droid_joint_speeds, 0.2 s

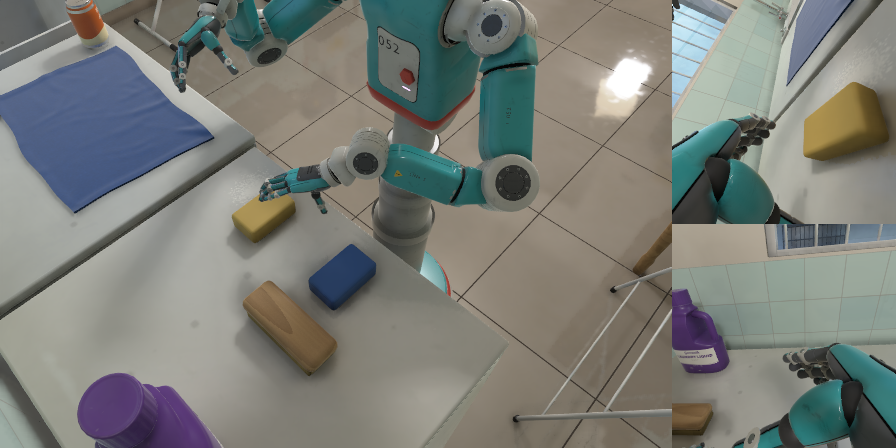R joints 39 31 -1 129 50 -87 76, 377 -117 262, 31 79 -53, 94 -34 4, 63, tips 10 -8 81, 14 69 82, 3 70 83, -8 70 80, -19 69 68. L joints 41 39 -52 117 37 -53 5, 363 29 80, 34 -10 -93, -54 79 -28, 63, tips 10 19 75, 14 -81 75, 2 -81 76, -8 -81 74, -18 -76 62. Torso joints 387. Camera 671 448 729, -41 -43 -81, -70 71 -2

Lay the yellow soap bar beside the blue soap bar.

[0.00, 0.00, 0.00, 0.00, 0.00, 0.00, 0.00, 0.00, 0.000, 0.000, 0.000, 0.000, 0.000, 0.000, 0.000, 0.000, 0.000, 0.000, 0.000, 0.000, 0.000, 0.000, 0.000, 0.76, -0.14, -0.57, -0.60, 1.40, 0.18, -1.66, 0.00, 0.000, 0.000, 0.000, 0.000, 0.000, 0.000, 0.000, 0.000, 0.000, 0.000, 0.000, 0.000, 0.000, 0.000, 0.000, 0.000]
